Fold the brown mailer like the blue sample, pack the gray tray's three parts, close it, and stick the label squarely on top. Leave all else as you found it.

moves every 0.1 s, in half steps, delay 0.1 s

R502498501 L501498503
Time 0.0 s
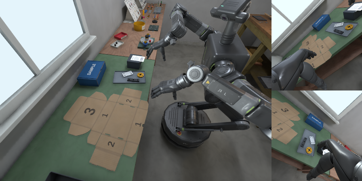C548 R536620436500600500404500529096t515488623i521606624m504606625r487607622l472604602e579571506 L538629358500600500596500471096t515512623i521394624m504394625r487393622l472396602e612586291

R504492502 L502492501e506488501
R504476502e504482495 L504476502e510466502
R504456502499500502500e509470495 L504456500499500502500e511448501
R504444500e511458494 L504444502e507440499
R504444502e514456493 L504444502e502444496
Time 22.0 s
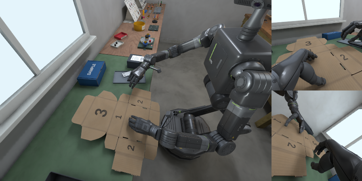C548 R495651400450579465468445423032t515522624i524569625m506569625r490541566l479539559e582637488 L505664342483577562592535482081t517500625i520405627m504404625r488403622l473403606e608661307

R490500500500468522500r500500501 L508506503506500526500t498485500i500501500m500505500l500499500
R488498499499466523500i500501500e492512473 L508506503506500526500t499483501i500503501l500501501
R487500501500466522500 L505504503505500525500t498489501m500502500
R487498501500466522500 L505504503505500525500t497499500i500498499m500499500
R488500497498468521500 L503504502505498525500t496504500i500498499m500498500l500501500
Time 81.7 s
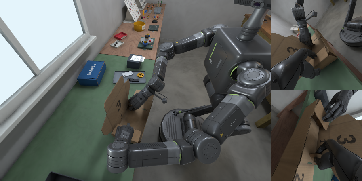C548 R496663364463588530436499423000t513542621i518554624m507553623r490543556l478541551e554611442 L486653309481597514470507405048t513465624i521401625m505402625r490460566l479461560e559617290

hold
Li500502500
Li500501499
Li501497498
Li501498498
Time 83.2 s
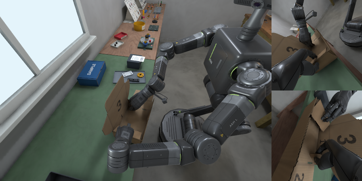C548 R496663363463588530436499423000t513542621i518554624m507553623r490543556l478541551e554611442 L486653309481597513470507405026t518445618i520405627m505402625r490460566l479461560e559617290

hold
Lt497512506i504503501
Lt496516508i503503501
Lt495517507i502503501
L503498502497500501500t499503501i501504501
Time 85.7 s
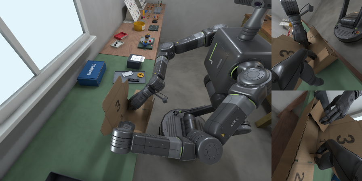C548 R496662364463588530436499423000t512542621i517554624m505553623r490543556l478541551e554611442 L487654313478598498469491405083t509503624i520405626m504405626r490460566l479461560e560618289

Li500502500m503498499
Rt506530483 Li501499500m503496498
Li501499500m503496498
Lm501498499
Li501504502m499502501
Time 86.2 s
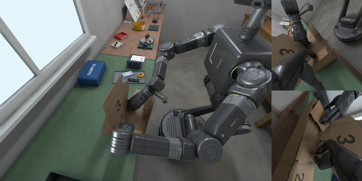C548 R496662363463588530436499423000t512542621i517554624m505553623r490543556l478541551e554611442 L487654311478597497470490405096t506516621i521399624m507399624r490460566l479461560e560618289

Li501507503m496506502
L504510501494496501500i501510503m495510503
L512506501497484505500i502512503m495512503e530510474
L520504499494472508500i502512502m497512502
L524502497493464507500i503507501m500509501
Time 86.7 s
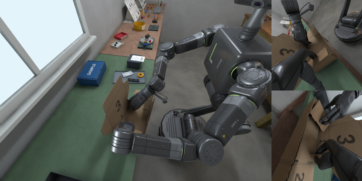C548 R496662364463588530436499423000t512542621i517554624m505553623r490543556l478541551e554611442 L488654312477597496476490403096t506516621i521404626m501404626r490460566l479461560e565620285

L523502499491460506500i503500499m504506499
L523502499489458502500i504495498m508502498
L523502501487460501500i503492497m508499497
L523500506487460498500i500490496m509499496
L522498507487460498500i497497499m505499498
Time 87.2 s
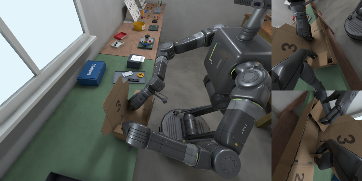C548 R496662363463588530436499423000t512542621i517554624m505553623r490543556l478541551e554611442 L492653312477596483507484401096t507516621i524401624m506402624r490460566l479461560e574622279

L519496508488460497500i497503502m500500501
L518496510491460496500m493502504
L515496510493458495500m491508505
L513498509495458494500m492508505
L512500508497458493500i500501500m492510504
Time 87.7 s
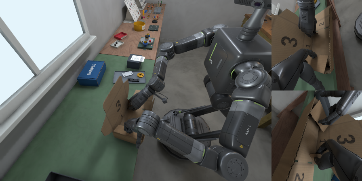C548 R496662364463588530436499423000t512542621i517554624m505553623r490543556l478541551e554611442 L497652314487594470539477411096t506516621i521400625m506400625r490460566l479461560e577622277

L511504505499456494500m494510502
L509506504502456497500m497510499
L511508502504456498500m500503498
L510510500511460502500m504499497
L511514498515466510500m508499497
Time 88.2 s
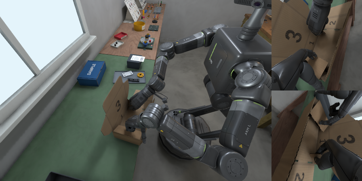C548 R496662364463588530436499423000t512542621i517554624m505553623r490543556l478541551e554611442 L501652318500596471566478429096t507516621i521401625m501402626r490460566l479461560e578623277

L511518498519478518500m509502497
L511516498518488520500m507506499
Lm501508502
L503502499502498504500m495508505
Lm491508505
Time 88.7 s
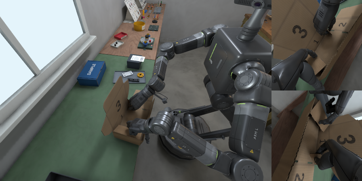C548 R496663363463588530436499423000t512542621i517554624m505553623r490543556l478541551e554611442 L502655318492598484579497439096t506516621i522402625m510402623r490460566l479461560e589625272

Rt505530483i503484492m500483489 Lm492508504
Lm492505503
R500500500 Lm492503500
Lm492500497
Lt500499500m494494495
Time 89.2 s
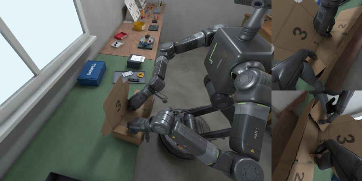C548 R496662364463588530436499423000t513542621i522554624m506553623r490543556l478541551e554611442 L502654319491598485578498438096t507516621i521401625m503405628r490460566l479461560e589625272

Lt504480503m498493495
Lt505475504m504494496
Lt504476502m508497500
Lt503485500m509502504
Lt506478498m508508505
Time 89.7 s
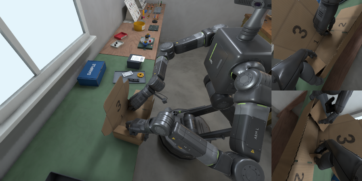C548 R496662364463588531436499423000t514542621i522554624m506553623r490543556l478541551e554611442 L502655317491598484579497439082t511496624i521401625m504397621r490460566l479461560e589625272

Lt509476496m504508505
Rt504530483i497483492m499484490 Lt510476495m498509504
Lt509484496m494505501
Ri495482491 Lt507492499m491506499
Rt503532482i492483490m499486491 Lt505500502m491502498
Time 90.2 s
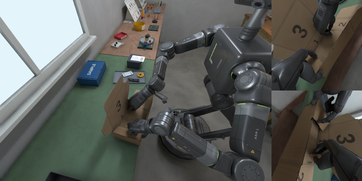C548 R496662364463588531435499424000t515540621i527552624m506552622r490543556l478541551e554611442 L502655317492598484579497439061t519477623i522402625m509401627r490460566l479461560e589625272

Lt502507503m491500497
Rt505532482i497484492 Lt500511502m493498496
Rm500485490 Lt496514501m498497497
L500500500499498497500t492504499m504497499
Ri494481489 L500500500494500491500t492498499m509498502
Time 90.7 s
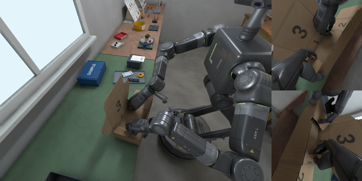C548 R496662364463588531436499424000t514541621i526553624m505552622r490543556l478541551e554611442 L502655318492598484579497439072t521488626i521401625m498402622r490460566l479461560e589625272

L499502502489500485500t494495499m509504504
L497504501485498483500t497496499m508508504
Rt506532482i498484492 L498504499485496483500t498495499m505508504
L498504496489494485500m499508503
Ri497483491 L498504496492494487500m493506502
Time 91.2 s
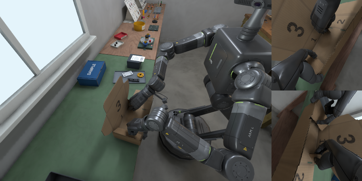C548 R496662364463588530436499423000t513541621i522553624m505552622r490543556l478541551e554611442 L502656317503597476579483441069t515487624i522402625m510403626r490460566l479461560e582625276

Rt505533481i493480489 L498502496m492505499
Lm491499497
Rt506532481i496482490 L499498497497500501500m491493495
hold
Lm504498500
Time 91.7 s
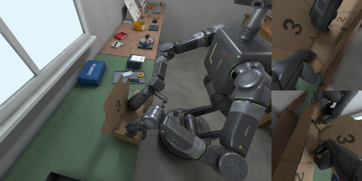C548 R496662363463588530436499423000t514541621i522553624m505552622r490543556l478541551e554611442 L502657316509596472579476443067t513485624i521401625m501403625r490460566l479461560e579625277

Lt499506500m509501503
Lt496517501m509504504
Lm507505503
Lt497517499m502506502
Lt498512498m496505500
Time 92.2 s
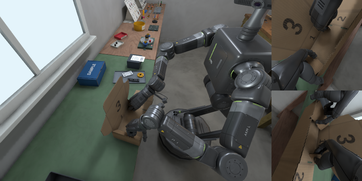C548 R496662363463588530436499423000t514541621i522553624m505552622r490543556l478541551e554611442 L502657316509595472579476443082t510499625i522402625m510402627r490460566l479461560e579625277

Lm492502498
Lt500502499m491497496
L502498501m491494495
Rt507532481m500486491 Lm492494495
Lm496495498
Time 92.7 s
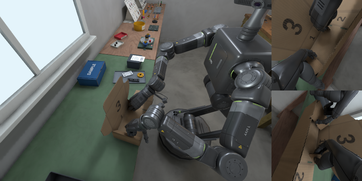C548 R496662363463588530436499423000t514541621i522553624m505552622r490543556l478541551e554611442 L502657316509595472579476443093t509509623i521401625m502402623r490460566l479461560e579625277

Lm502498502
Lm508507505
Lm509507505
Lm509508504
Lm505507503
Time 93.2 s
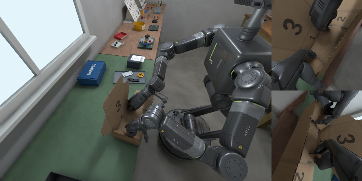C548 R496662363463588530436499423000t514541621i523553624m505552622r490543556l478541551e554611442 L502657316509595472579476443092t509510623i521401625m507403626r490460566l479461560e579625277

Lm500504501
Lm494501499
L500498500498504499500m491497497
L498494496495512497500m491493495
L497492493492516494500m491493495
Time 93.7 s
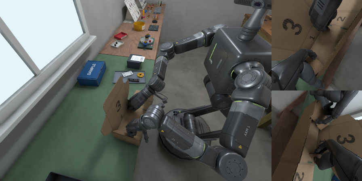C548 R496662363463588530436499423000t514541621i523553624m505552622r490543556l478541551e554611442 L502657316509595471578476443091t509510623i521402625m505405626r490460566l479461560e579625278

L497494493493518493500m494493495
L496494492492520494500m499496499
L496494492492520497500m506501503
L497494493494520498500m509507505
L499496494494520498500m509508505
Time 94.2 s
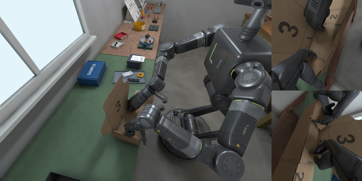C548 R496662363463588530436499423000t514541621i523553624m505552622r490543556l478541551e554611442 L501655314507593464566468432096t509510623i521401625m501396622r490460566l479461560e576623278

L496496492494524498500m508508504
L492494490493532500500m503509503
Rt508532481 L491494489494538501500m497507501
L491496489496540502500m491506499
L489496488498540503500m491501497
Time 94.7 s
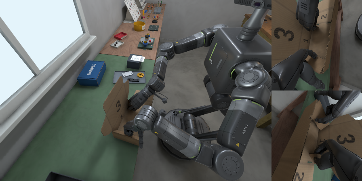C548 R496662363463588530436499423000t514541621i523553624m505552622r490543556l478541551e554611442 L498655312498591459547464420091t509510623i522402625m510404628r490460566l479461560e574621278

L487496487498540503500m491496496
L486496488501538503500m492494495
L485498490503538502500m496494496
L485500490504540501500m503496499
L487500491507540500500m509501504
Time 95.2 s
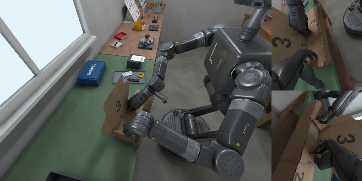C548 R496662363463588530436499423000t514541621i523553624m505552622r490543556l478541551e554611442 L494654308481591463514466407095t509510623i521401625m498398621r490460566l479461560e573619279

L486500493509538501500m509507505
L485500494509538501500i499502501m504504503
L483500496511536498500i499504501m500505501
L483502496513534495500i498504501m497506500
L485502497516526494500i498505501m496507500
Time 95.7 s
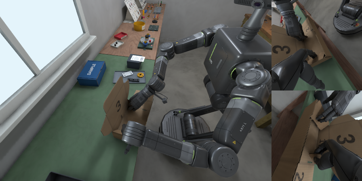C548 R496662363463588530436499423000t514541621i523553624m505552622r490543556l478541551e554611442 L490655307472593478485473405094t509510623i521400625m506400625r490460566l479461560e569619281

L491502499516518494500i499505501m496506500
L496500502511510495500
Li501503500m500500499
L501498503500500500500i502501499m503496499
Li503499499m505492499
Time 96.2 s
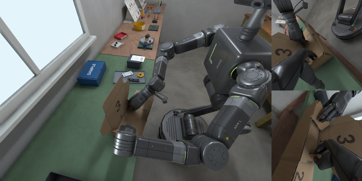C548 R496662363463588530436499423000t514541621i523553624m505552622r490543556l478541551e554611442 L488656308474596493470485406090t509510623i520403625m502406625r490460566l479461560e564618285

Li503498499m503496500
L503498499i502498500m500500501
L503498499t504485502i500499501
Lt505472502i498504502
Lt506461501i498501501
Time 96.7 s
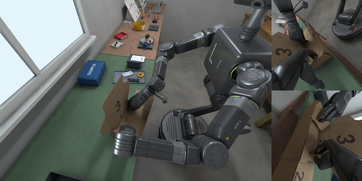C548 R496662363463588530436499423000t514541621i523553624m505552622r490543556l478541551e554611442 L487656308474596492471485406091t510506624i523399624m505401625r490460566l479461560e564618285

Lt505466498i498502500
Lt504471496i498503500
Lt503480496
Li499504500
Li500505500
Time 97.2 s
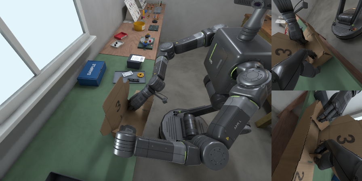C548 R496662363463588530436499423000t514541621i523553624m505552622r490543556l478541551e554611442 L488656308474596492470485406040t518456622i520401625m505401625r490460566l479461560e564618285

hold
Rt509533481i497481490m500486492 Li501504501
Li501504502
Li501506503
Ri498482490m499487492
Li499504501
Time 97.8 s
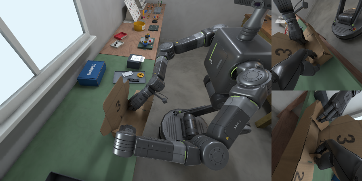C548 R496662363463588530436499423000t514542621i521554624m506553623r490543556l478541551e554611442 L488656308474596492470485406034t518451621i522402626m505402625r490460566l479461560e564618285

Ri498481490m498488493 Li498502500
Ri496480489m497490495 Li497498498
Rt507532481m498487493 Li497494497
Ri499481491m500484491 Li498494497
Rm498486492 Li500497498
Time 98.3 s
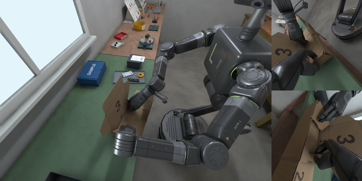C548 R496662363463588530436499423000t515542621i521554624m507553623r490543556l478541551e554611442 L488656308474596492471485406036t518451621i519400624m505401625r490460566l479461560e564618285

Ri499482491m498487493 Li502502501m499502500
Li502504502m499503499
Rm497489494
Ri497480489 Li501503501m499503499
Lt504482488i500503502m499500501
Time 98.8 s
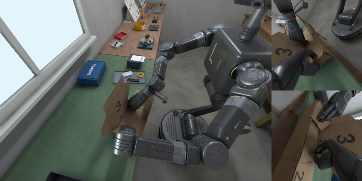C548 R496662363463588530436499423000t516542621i523554624m508553623r490543556l478541551e554611442 L488656308474596492470485406035t518451621i521399624m504402624r490460566l479461560e564618285

Rm498486492 Lt505479485i500512501m500512501
Rt508531481i498481490 Lt505477482i500515501m500514501
Lt506474476m500514501
Rm498488494 Lt506471471m499514501
Ri496479489 Lt505472470
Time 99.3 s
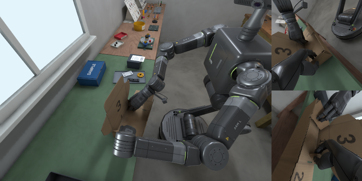C548 R496662363463588530436499423000t516542621i523554624m508553623r490543556l478541551e554611442 L488656307474596492470485406022t521441614i521403625m504405625r490460566l479461560e564618285

Rm497490495 Lt505472468m499515500
Lt506474466
Lt506475468
Rm497489494
hold
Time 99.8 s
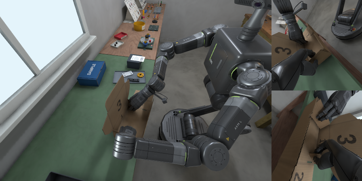C548 R496662363463588530436499423000t516542621i523554624m508553623r490543556l478541551e554611443 L488656306474596493469485406019t521436610i522402624m504404626r490460566l479461560e564618285

Rm498487492
Rm499485491
hold
Rm498488493 L500502507
L503510502
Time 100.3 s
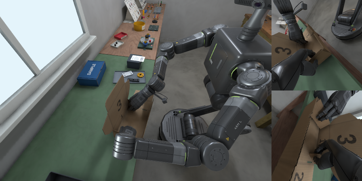C548 R496662363463588530436499423000t516542621i523554624m507553623r490543556l478541551e554611443 L488656306474596494469486406018t521436609i522402624m504404626r490460566l479461560e564618285

L503516502
L501516503
Rm498486492 L499516504
L499518504
Rm498488493 L499522504
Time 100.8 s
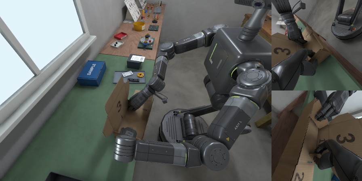C548 R496662364463588530436499423000t516542621i523554624m508553623r490543556l478541551e554611443 L488658306474596495469487406018t521435609i522401624m504404626r490460566l479461560e564618285

Rm496490495 L499526504
L499528504
L499532504
Rt508531481m499485491
Rm499484490 L499532504
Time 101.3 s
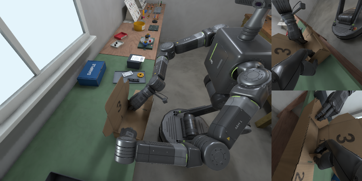C548 R496662364463588530436499423000t515542621i523554624m505554623r490543556l478541551e554611442 L488658306473596497469488406018t521435608i522402624m504404625r490460566l479461560e564619285

hold
hold
Rm498487493
L499532504488494499500
Rm497489494 L499530504483494500500
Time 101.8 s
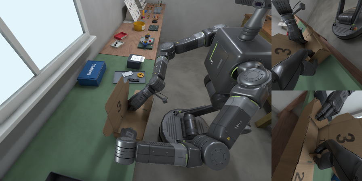C548 R496662364463588530436499423000t516542621i523554624m508553623r490543556l478541551e554611442 L488658306473596497469488406017t521435608i522402624m504404625r491460566l479461560e564619285

L499528504480494501500
L499526504477496501500
L501524506477496501500
L501524506477496501500
L499524504480494501500
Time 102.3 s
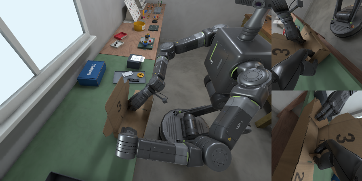C548 R496662364463588530436499423000t516542621i523554624m508554623r490543556l478541551e554611442 L488658306470595490469481407018t521435608i522401624m504403625r491460565l479461560e565619284

L499526504
L499526504487496501500
hold
hold
Li500502502m500496500
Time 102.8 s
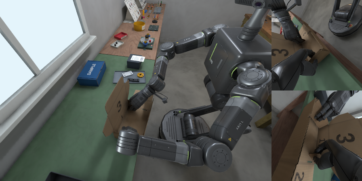C548 R496662364463588530436499423000t516542621i523554624m508553623r490543556l478541551e554611442 L488658306470594487470477408018t521435608i521401624m503403625r490460565l479461560e566619284

Li499506503m500494500
Li499508503m500493500
Lt506478471i499508503m500497501
Lt506478470i500507502m500501501
Lt506478469m500504500
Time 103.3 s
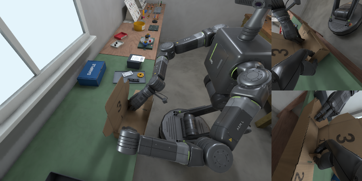C548 R496662364463588530436499423000t516542621i523554624m508554623r490543556l478541551e554611442 L488658305468594485470476408023t522434607i521396625m503396625r490460566l479461560e566619284

hold
hold
Li501492497m500504500
Lm500506500
Li501492497m500508500
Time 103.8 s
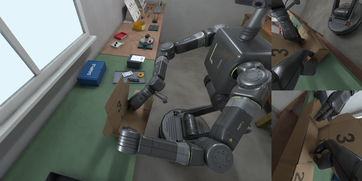C548 R496662364463588530436499423000t516542621i523554624m508554623r490543556l478541551e554611442 L488658305467593485470475408022t522434607i522394624m503398625r490460566l479461560e566619283

Rt508531481m497488493 Li501492497m500510501
Li500496498m500512501
Rt504517492i498489495m499494497 Li500502501m500514501
Rt501500500i500499500m501500500
Rt500499500i500501500m501501500
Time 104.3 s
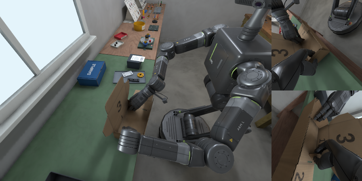C548 R496662364463588530436499423000t516541621i524554624m508554623r490543556l478541551e554611442 L488658305467593485470474408024t522434607i522390623m503400625r490460566l479461560e567619283

Rt500499500i500502500m501502500
Rt501499500i500502500m500502500
Rt501499500i500503500m500503500
Rt501490501i500509501m500510501r500498504l500500502
Rt500481502i500515501m499515501r500499503l500499503
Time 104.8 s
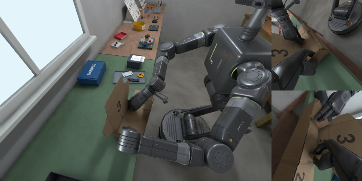C548 R496662363463588530436499423009t516536622i524560625m508560624r490542557l478541551e554611442 L488658305467593485470474408023t522434607i522392623m503400625r490460566l479461560e567619283

Rt500479502r500498507l501498506
Rt499489501m498507501
Rt500499501r500500504l500500503
Rt500503500r500500502l500500502
Rt500503500r500500502l500500502
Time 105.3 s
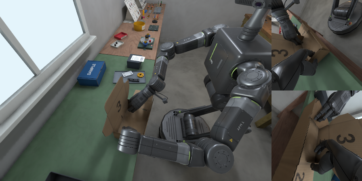C548 R496662363463588530436499423038t515519624i524572625m506572625r490541564l478540558e554611442 L488658305467593485470474408023t522434607i522392623m503400625r490460566l479461560e567619283

Rt500502500
R499486502t500502500
R499458502
R500434500e489462502
R502426501e489456502
